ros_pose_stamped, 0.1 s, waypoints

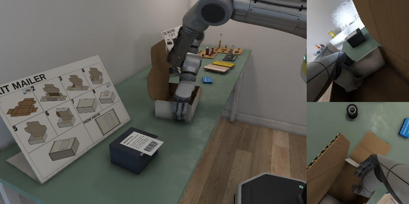R 621 -35 881, 6 84 -54, 0 -54 -84, 27, tips 15 29 134, 25 71 136, 6 72 136, -11 72 132. L 582 162 805, 0 5 -100, 1 -100 -5, 6, tips 17 -42 133, 25 -64 135, 7 -65 135, -11 -66 131. Base. Camera 405 978 1282, 30 -84 -45, -94 -33 0
right_pose: {position: {x: 0.6213, y: -0.0350, z: 0.8813}, orientation: {x: -0.877, y: 0.016, z: -0.027, w: 0.479}}
right_gripper: {position: 0.0268}
right_thumb: {thumb_x: 0.0150, thumb_y: 0.0287, thumb_z: 0.1339}
right_index: {index_x: 0.0249, index_y: 0.0712, index_z: 0.1356}
right_middle: {middle_x: 0.0064, middle_y: 0.0723, middle_z: 0.1356}
right_ring: {ring_x: -0.0114, ring_y: 0.0721, ring_z: 0.1315}
left_pose: {position: {x: 0.5824, y: 0.1622, z: 0.8047}, orientation: {x: -1.000, y: -0.005, z: -0.002, w: 0.024}}
left_gripper: {position: 0.0062}
left_thumb: {thumb_x: 0.0173, thumb_y: -0.0419, thumb_z: 0.1326}
left_index: {index_x: 0.0248, index_y: -0.0641, index_z: 0.1348}
left_middle: {middle_x: 0.0067, middle_y: -0.0645, middle_z: 0.1349}
left_ring: {ring_x: -0.0109, ring_y: -0.0657, ring_z: 0.1308}
base: {forward: 0.0000, left: 0.0000, turn_left: 0.000}

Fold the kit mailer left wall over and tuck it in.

right_pose: {position: {x: 0.6206, y: -0.0354, z: 0.8731}, orientation: {x: -0.875, y: 0.014, z: -0.029, w: 0.482}}
right_gripper: {position: 0.0347}
right_thumb: {thumb_x: 0.0152, thumb_y: 0.0278, thumb_z: 0.1343}
right_index: {index_x: 0.0280, index_y: 0.0849, index_z: 0.1371}
right_ring: {ring_x: -0.0126, ring_y: 0.0821, ring_z: 0.1332}
left_pose: {position: {x: 0.5837, y: 0.1623, z: 0.8014}, orientation: {x: -1.000, y: -0.005, z: -0.002, w: 0.025}}
left_gripper: {position: 0.0000}
left_thumb: {thumb_x: 0.0173, thumb_y: -0.0441, thumb_z: 0.1325}
left_index: {index_x: 0.0245, index_y: -0.0615, index_z: 0.1340}
left_middle: {middle_x: 0.0059, middle_y: -0.0620, middle_z: 0.1341}
left_ring: {ring_x: -0.0110, ring_y: -0.0659, ring_z: 0.1308}
base: {forward: 0.0003, left: -0.0008, turn_left: 0.000}
